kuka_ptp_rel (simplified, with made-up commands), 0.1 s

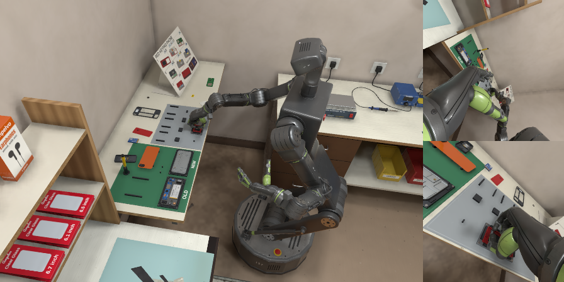R joints 48 10 -54 89 21 -81 40, 542 15 28, 0 0 -100, 97 26 0, 2, tips 17 34 107, 18 57 108, 7 45 65, -10 42 57, -22 42 52. L joints -37 -8 97 135 137 -88 57, 118 348 266, 57 -77 28, -81 -49 32, 96, tips 15 12 123, 21 -106 124, 4 -106 125, -13 -107 122, -28 -104 102. Torso joints 415. Base. Camera -53 1158 1193, 29 -65 -70, -91 -42 2

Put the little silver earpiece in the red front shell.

R: PTP_REL {A1 -0.46, A2 0.07, A3 -0.17, A4 0.09, A5 -0.54, A6 0.62, A7 0.23}
R: GRIP(0.0)
